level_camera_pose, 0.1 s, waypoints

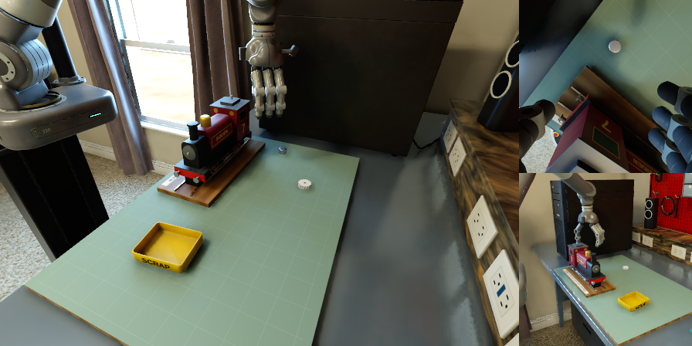R 14 272 791, 1 100 0, 26 0 -97, 112, tips 0 -70 176, 30 66 178, 0 65 178, -30 65 178. Base. Camera 456, 1 55 83, 100 -2 0
R504568448501600500526500403112t500500500i500500500m500500500r500500500 B500500500

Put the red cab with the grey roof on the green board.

R494558448500600500558500419102t500508501i500492500m500492500r500493500
